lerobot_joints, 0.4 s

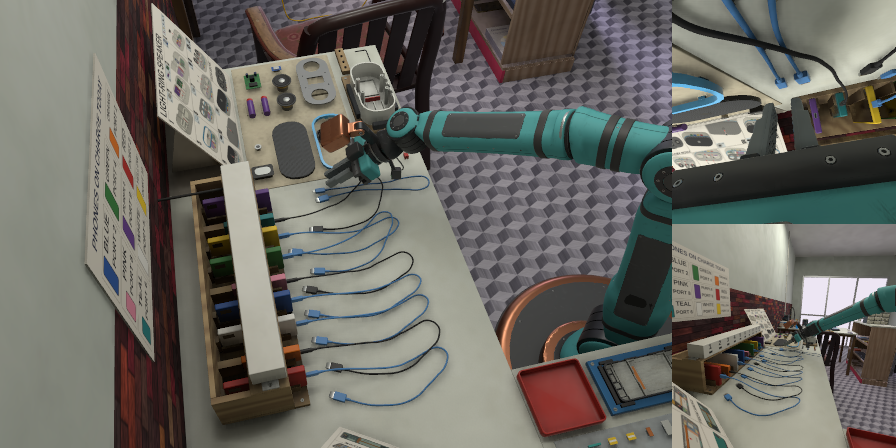R joints 57 4 112 65 36 -87, 562 -552 894, 78 -22 -59, 27 96 0, 18. Camera 889 310 1964, -21 -55 -81, -92 39 -3
{"j1.pos": 57.0, "j2.pos": 3.9, "j3.pos": 112.3, "j4.pos": 64.6, "j5.pos": 36.4, "j6.pos": -87.0, "grip.pos": 16}

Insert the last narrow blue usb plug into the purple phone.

{"j1.pos": 56.7, "j2.pos": 5.4, "j3.pos": 113.8, "j4.pos": 68.3, "j5.pos": 35.0, "j6.pos": -91.3, "grip.pos": 16}
